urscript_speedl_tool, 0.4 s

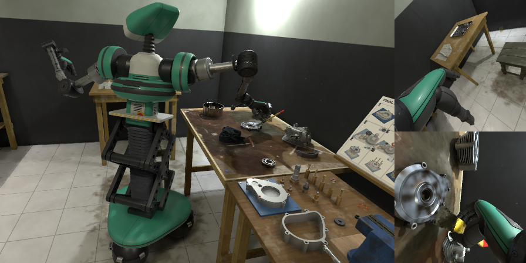R 445 500 1415, 59 68 -43, 59 0 81, 37, tips 14 20 124, 20 72 125, 4 72 126, -13 67 121, -28 68 109. L -846 353 1665, 0 100 0, -27 0 -96, 96, tips 15 12 123, 21 -106 124, 4 -106 125, -13 -107 122, -28 -104 102. Base. Camera 581, 2 39 92, 100 -6 0

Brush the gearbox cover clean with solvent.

speedl(in_tool([0.141, -0.064, -0.162, 0.00, 0.00, 0.00]), a=5) # right
rq_move(196) # right
set_thumb([0.004, 0.000, 0.000]) # right
set_index([0.000, 0.000, 0.000]) # right
set_middle([0.000, 0.000, 0.000]) # right
set_ring([-0.003, 0.002, 0.001]) # right
set_little([0.000, 0.000, 0.000]) # right
speedl(in_tool([0.000, 0.000, 0.000, 0.00, 0.00, 0.00]), a=5) # left
rq_move(0) # left
set_thumb([0.000, 0.000, 0.000]) # left
set_index([0.000, 0.000, 0.000]) # left
set_middle([0.000, 0.000, 0.000]) # left
set_ring([0.000, 0.000, 0.000]) # left
set_little([0.000, 0.000, 0.000]) # left
set_base([0.000, 0.000, 0.000])
